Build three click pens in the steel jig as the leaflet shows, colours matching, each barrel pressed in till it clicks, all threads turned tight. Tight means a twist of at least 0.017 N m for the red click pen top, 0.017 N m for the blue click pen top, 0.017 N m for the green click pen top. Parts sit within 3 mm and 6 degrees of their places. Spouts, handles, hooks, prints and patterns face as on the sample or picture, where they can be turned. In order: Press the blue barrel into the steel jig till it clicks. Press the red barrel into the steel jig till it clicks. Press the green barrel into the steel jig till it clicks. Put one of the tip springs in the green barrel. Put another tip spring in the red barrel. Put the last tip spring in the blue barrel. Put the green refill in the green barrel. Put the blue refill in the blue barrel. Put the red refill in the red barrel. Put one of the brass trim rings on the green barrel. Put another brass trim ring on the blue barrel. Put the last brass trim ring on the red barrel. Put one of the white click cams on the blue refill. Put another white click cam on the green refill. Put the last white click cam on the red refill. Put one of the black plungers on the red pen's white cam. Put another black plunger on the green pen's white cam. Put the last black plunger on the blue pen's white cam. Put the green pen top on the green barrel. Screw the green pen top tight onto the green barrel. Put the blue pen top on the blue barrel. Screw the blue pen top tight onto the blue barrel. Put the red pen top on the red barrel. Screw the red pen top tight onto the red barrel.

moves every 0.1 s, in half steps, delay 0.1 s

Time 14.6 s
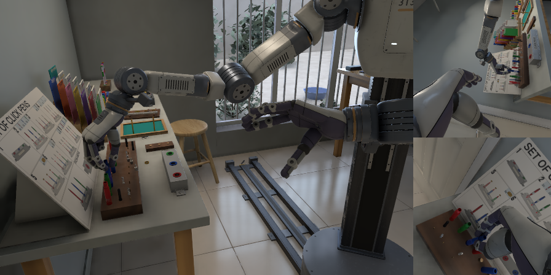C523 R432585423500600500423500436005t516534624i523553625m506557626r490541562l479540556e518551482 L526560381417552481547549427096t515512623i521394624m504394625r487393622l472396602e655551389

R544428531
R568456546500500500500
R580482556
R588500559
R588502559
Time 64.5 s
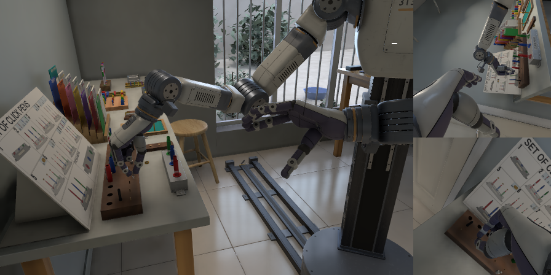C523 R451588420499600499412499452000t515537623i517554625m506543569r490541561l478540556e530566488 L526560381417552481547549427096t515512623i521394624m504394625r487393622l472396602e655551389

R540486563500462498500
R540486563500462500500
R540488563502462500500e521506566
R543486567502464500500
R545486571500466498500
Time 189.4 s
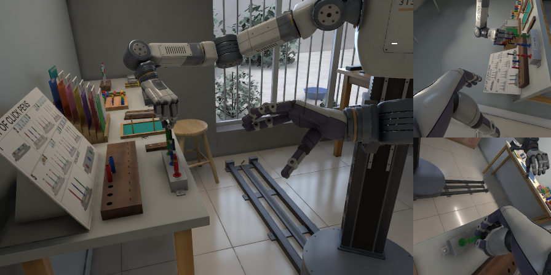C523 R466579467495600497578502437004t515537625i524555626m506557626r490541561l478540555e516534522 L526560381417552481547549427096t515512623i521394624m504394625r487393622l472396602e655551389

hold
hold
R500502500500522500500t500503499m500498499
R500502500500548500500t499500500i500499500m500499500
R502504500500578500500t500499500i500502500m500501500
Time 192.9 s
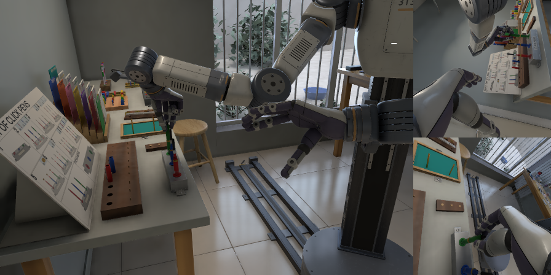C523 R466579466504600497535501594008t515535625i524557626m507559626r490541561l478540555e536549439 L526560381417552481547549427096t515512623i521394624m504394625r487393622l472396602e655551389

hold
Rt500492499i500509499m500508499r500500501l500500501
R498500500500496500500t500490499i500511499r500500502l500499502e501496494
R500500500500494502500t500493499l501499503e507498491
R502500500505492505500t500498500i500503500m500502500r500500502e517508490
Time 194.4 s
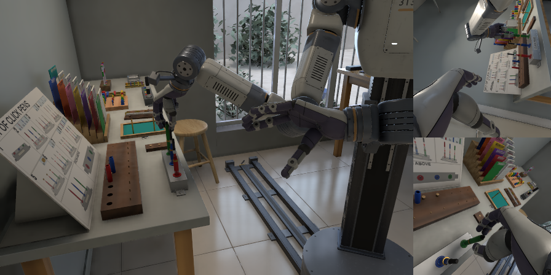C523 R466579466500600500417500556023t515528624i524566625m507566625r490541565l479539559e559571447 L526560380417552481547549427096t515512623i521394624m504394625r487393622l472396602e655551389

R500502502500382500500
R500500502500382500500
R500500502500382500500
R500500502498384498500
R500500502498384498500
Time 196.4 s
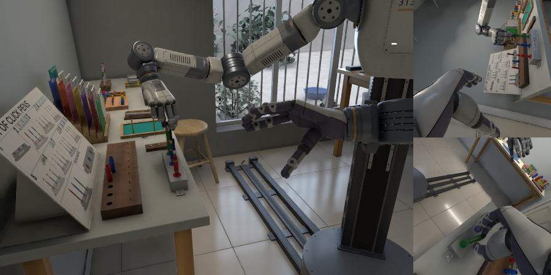C523 R466579467500600500558500418018t515531624i524564625m507563625r490541565l479539559e521550514 L526560381417552481547549427096t515512623i521394624m504394625r487393622l472396602e655551389

Rt500505500i500496500m500495500
Rt500504500i500496500m500495500
Rt500504500i500496500m500496500
Rt500501500i500498500m500499500
Rt500504499m500498499
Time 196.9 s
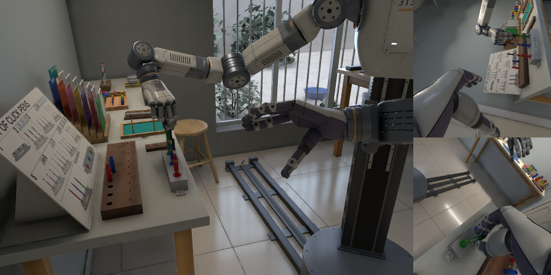C523 R466579467500600500558500418008t515535625i524558625m507558626r490541565l479539559e521550514 L526560381417552481547549427096t515512623i521394624m504394625r487393622l472396602e655551389

R500500500500502500500t500504498r500500497l500500497
R500500500500518500500t500506498i500499499m499496498e510502517
R500500500500542500500
R502500500500574500500t500504499r500500497l501501498
R502500500500600500500t500505499i499498500l501501498
R502500500500612500500t500506498i499497500m500496499r499500497l500501498
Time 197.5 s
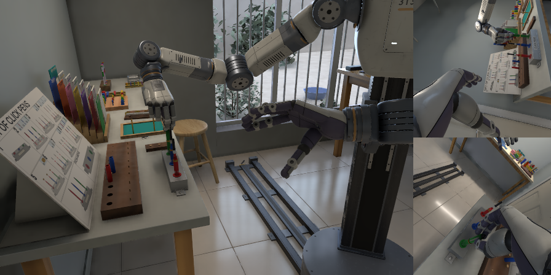C523 R466580467500600501533501406005t516537624i524558624m506557625r491541562l479540556e526554518 L526560381417552481547549427096t515512623i521394624m504394625r487393622l472396602e655551389

R502500500500616500500t500507498l500500498
R502500498500618500500t500508498i499496499r500501497l500500498
R502500498500618500500t500509497m500495498l500501498e563558476
R500502498500618500500t500510497r500501498l500501498
R499502496500618500500r500501498
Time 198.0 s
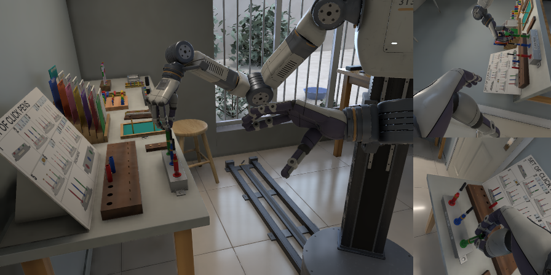C523 R467580467500600500431501428004t516538624i523557625m506557625r490541558l478541552e546572516 L526560381417552481547549427096t515512623i521394624m504394625r487393622l472396602e655551389

R499502496500618500500i499496498
R499502496500618500500
R498502496502618500500
R498500496502618500500
R498500496502618498500
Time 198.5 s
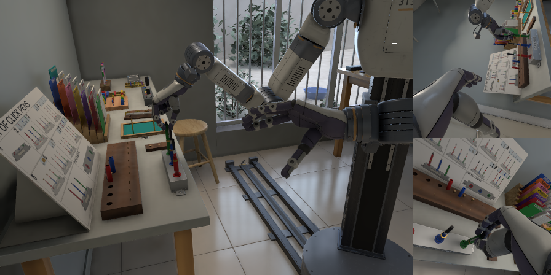C523 R466580467500600499402500521004t516538624i523557625m506557625r490542556l478541551e548578497 L526560381417552481547549427096t515512623i521394624m504394625r487393622l472396602e655551389

R498500498502618498500e480488361
R498500500502620498500e491476324
R500500498502620498500e495452305
R499500496502618498500e486422316
R499502496502616498500e472396342
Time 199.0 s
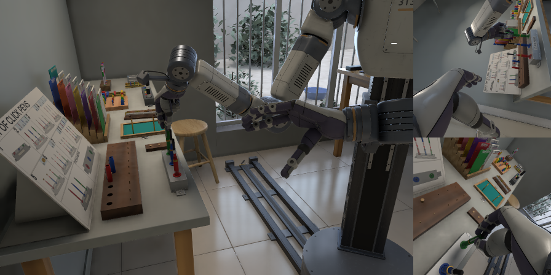C523 R466580467499600499468501595004t516538624i523557625m506557625r490542556l478541551e545569457 L526560380417552480547549427096t515512623i521394624m504394625r487393622l472396602e655551389

R500500498502608498500t499509497i500496499r499501500l500501499e460384374
R499500496502592498500e452386411
R499500496500558498500e466420452
R499500496500526498500
Rt499507498i499498499
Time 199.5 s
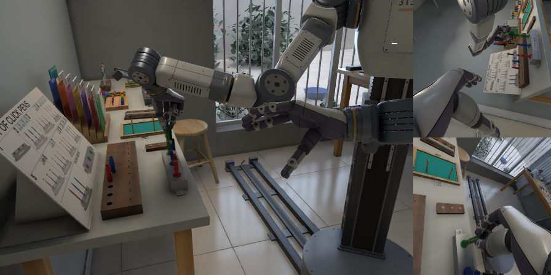C523 R466580467499600500541500591004t515538624i524557625m506557625r490543556l478542551e537547437 L526560380417552481547549427096t515512623i521394624m504394625r487393622l472396602e655551389

Rt499505498m500496498
hold
Rt499504499i500499500m500498499
R500500500500498500500t500501500m500499500e503498494
R500500500500494500500t500499500i500502500m500502500e507496489
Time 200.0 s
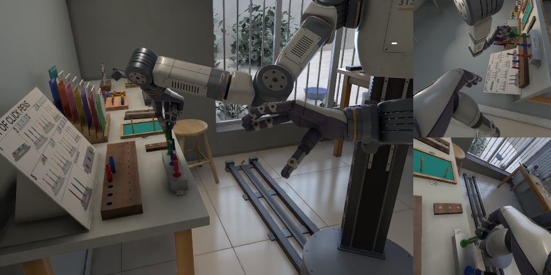C523 R466580466500600500542500591005t515537624i524557625m506557625r490543556l478542551e537547437 L526560381417552481547549427096t515512623i521394624m504394625r487393622l472396602e655551389

R500500500500492500500t500497500i500504500m500504500
R500500500500486500500t500492500i500508500m500509500r500499501l500499501
R500502500500478500500t500492500i500508500m500508500r500500503l501497503
R500502500500460500500i500504500m500505500r500499504l501497504
R502500500500430500500l500500504
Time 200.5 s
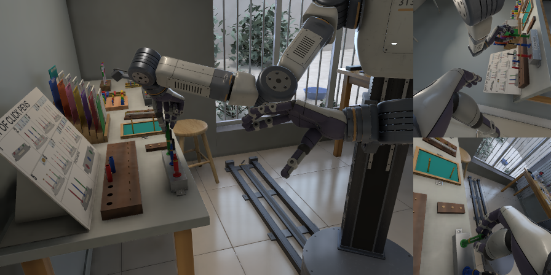C523 R466580466500600500530500596021t515529624i524565625m506566625r490542558l478540553e541550435 L526560381417552481547549427096t515512623i521394624m504394625r487393622l472396602e655551389

R502500498500404500500r500497504l500500503
R504500498500392500500r500498504
R502500500500390502500l501500502
R502500502500390502500r500500502
R500500502502390500500r500500502l501500502
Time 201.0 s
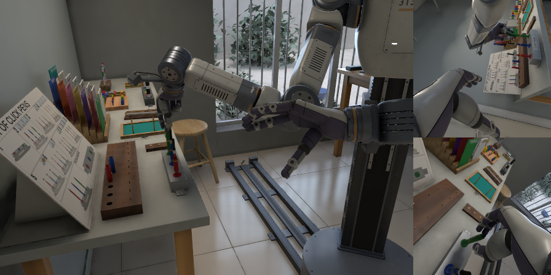C523 R466580466500600499448501586023t515528624i524565625m506566625r490540564l478540557e557564438 L526560380417552481547549427096t515512623i521394624m504394625r487393622l472396602e655551389

R502500502502390500500e523548550
R500500502500390500500r500500502
R500500502500390500500l500500501
R500500502500392500500
R500500502498390500500l500499501
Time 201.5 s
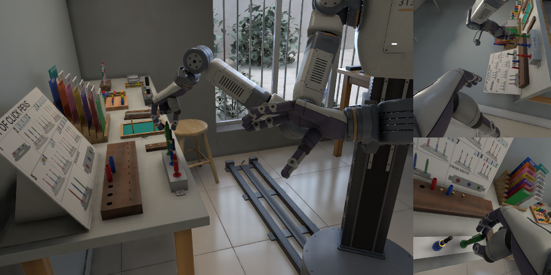C523 R466580466500600501400500508023t515528624i524565625m506566625r490540566l479540559e558574452 L526560381417552481547549427096t515512623i521394624m504394625r487393622l472396602e655551389

R500500502498390498500
R500502502498390498500
R500502502500388498500
R500502502500388498500
R498500502498388498500e432476599
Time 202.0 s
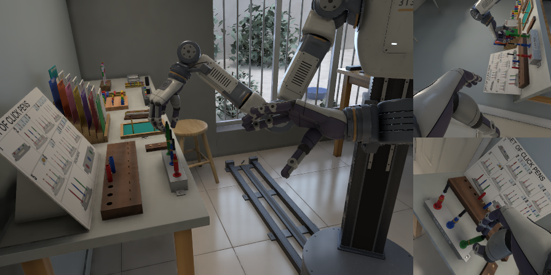C523 R466580467499600501436500423023t515528624i524565625m506566625r490540566l478539560e544574473 L526560381417552481547549427096t515512623i521394624m504394625r487393622l472396602e655551389

R498500502498390498500e434468629
R499500504500390498500e435452650
R501502506499390496500e430430644
R501502504499396496500e428412618
R500500502499406496500e434406583
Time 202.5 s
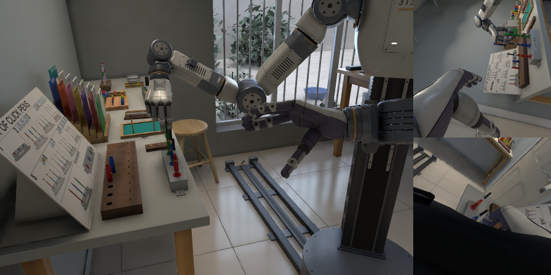C523 R466580467499600500526501403023t515528624i524565625m506566625r490540566l478539560e527561505 L526560381417552481547549427096t515512623i521394624m504394625r487393622l472396602e655551389

R498500502500428498500e448418549
R499500504500460498500
hold
hold
hold
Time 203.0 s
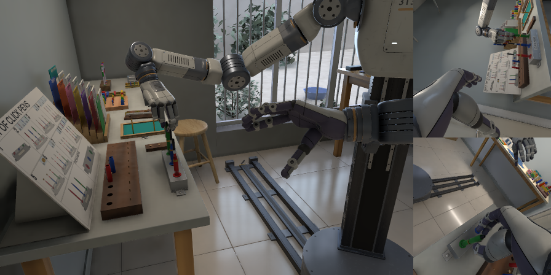C523 R466580467500600500564500423023t515528624i524565625m506566625r490540566l478539560e520550511 L526560381417552481547549427096t515512623i521394624m504394625r487393622l472396602e655551389

Rt500503500i500498501m500496500
Rt500505500i500497501m500495500
Ri500496500m500495500
Rt500504500i500494500m500495500
Rt500504500i500494500m500495500
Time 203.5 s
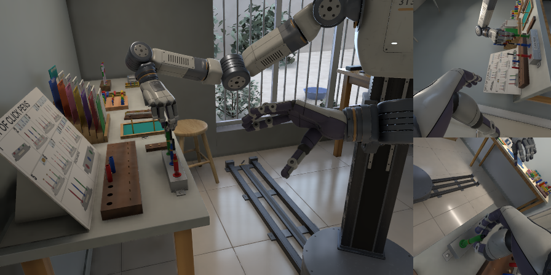C523 R466580467500600500563500423014t515532624i524562625m506561625r490540566l478539560e520550511 L526560381417552481547549427096t515512623i521394624m504394625r487393622l472396602e655551389

Rt500504500i500495500
Rt501500500i500498500m500499500
Rt500504499i500497499m500498499r500501499l501500499
Rt501508497i499495498m500496498r500500497l501501497
Rt501511497i499494498m500495498
R500500500500502500500t501510497r500500497l501500497
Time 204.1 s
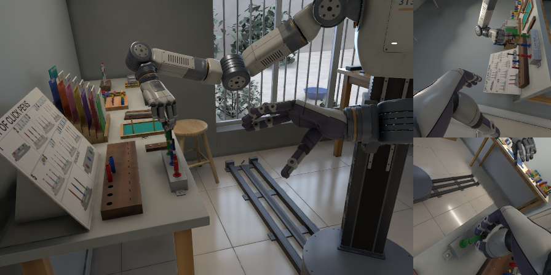C523 R466580467500600500563500423005t515536624i524556625m506556625r490540565l479539558e520550511 L526560381417552481547549427096t515512623i521394624m504394625r487393622l472396602e655551389

R500500500500518500500m500496498r500500497l501500498e509502521
R502500500500538500500i499494498m500495498r500500497l500500498e519508540
R502500502500568500500r500500497l500500498
R502500500500592500500r500500497l500500498
R502500500500606500500
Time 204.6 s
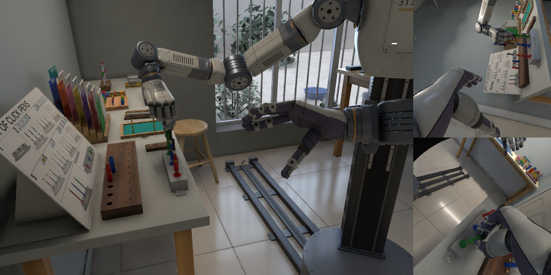C523 R466580467500600500542500409004t515537624i524555625m506556625r490540561l479540555e524553516 L526560381417552481547549427096t515512623i521394624m504394625r487393622l472396602e655551389

R502500500500610500500t501510497i498495498r500501497l500501498
R502500500500610500500
R500500500500610500500
R500502498500608500500
R499502496500608500500r500501499l500501499e546544462
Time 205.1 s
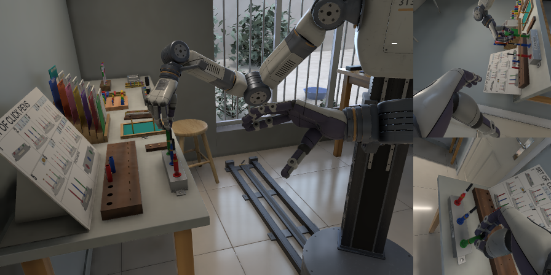C523 R467580467500600501443500418004t515537624i524556625m506555625r490540557l478540552e544571517 L526560381417552481547549427096t515512623i521394624m504394625r487393622l472396602e655551389

R501500496500610500500
R500500498500610500500
R500502498502610500500r499502499
R500502498502610500500
R499502496502610500500
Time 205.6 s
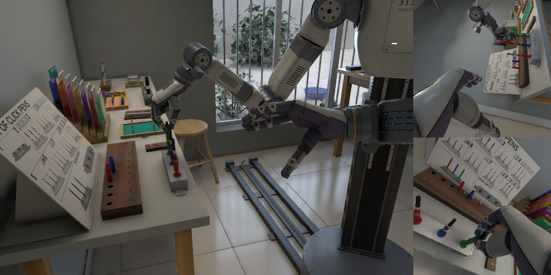C523 R467580467500600500400500499004t515537624i524556625m506555625r490542556l478541551e549578501 L526560381417552481547549427096t515512623i521394624m504394625r487393622l472396602e655551389

R499502496502610498500
R498502498502612498500e479490382
R498500500502612500500e490480344
R498500498502610498500e497462319
R499502496500610498500e493436317
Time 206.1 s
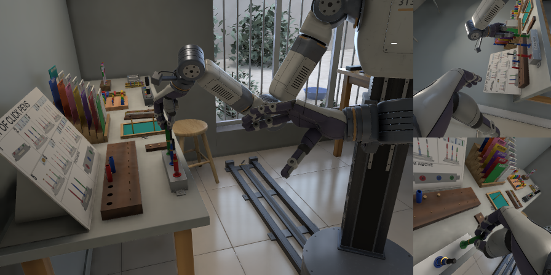C523 R466580467499600500442500582004t515537624i524556625m506555625r490543556l478541551e547575468 L526560381417552480547549427096t515512623i521394624m504394625r487393622l472396602e655551389

R499502496502610498500e479410335
R500502498502610498500e466386359
R499502496501598496500e454382397
R499500496500584498500e451392434
R499500496500556498500
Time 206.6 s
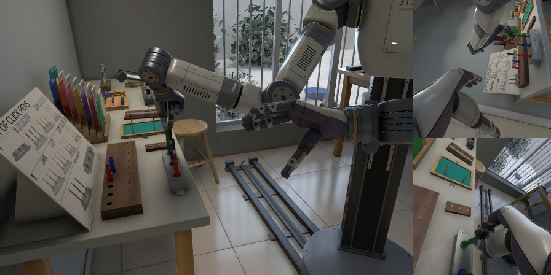C523 R466580467500600500529500596004t515537624i524556625m506555625r490543556l478541551e539550437 L526560380417552481547549427096t515512623i521394624m504394625r487393622l472396602e655551389

Re483466490
Rt501506498i499496499m500498499
R500500498500500500500
hold
hold
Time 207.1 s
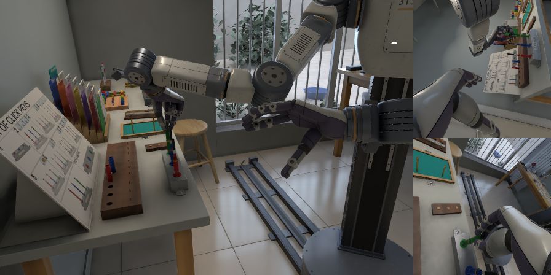C523 R466580467500600500545500589004t515536624i524556626m506556625r490543556l478541551e536545436 L526560381417552481547549427096t515512623i521394624m504394625r487393622l472396602e655551389

R500500500500498500500t501504499i500497499m500498499
R500500500500496500500t500501500i500499500m500499500e505496491
R500502500500492500500t500498500i500502500m500502500e507496489
R500502500500490500500t500496500i500504500m500504500
R500500500500482500500t500492500i500510500m500509500r500499501l500499501
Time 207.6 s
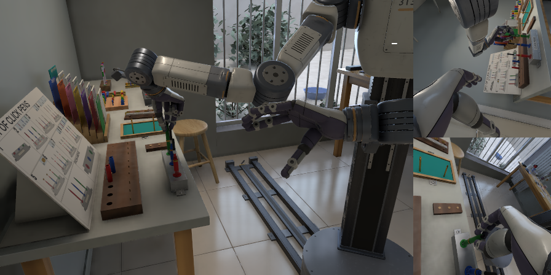C523 R466580466500600500541500591008t515534624i524558626m506558625r490543556l478541551e537545434 L526560381417552481547549427096t515512623i521394624m504394625r487393622l472396602e655551389

R500500500500470500500m500509500r500499502l501498503
R500500498500440500500t500496500m500506500r500498506l501498505
R502500498500412500500i500501499r500499504
R502500500500398500500r501498504
R502500500500394500500r500498503l500500502
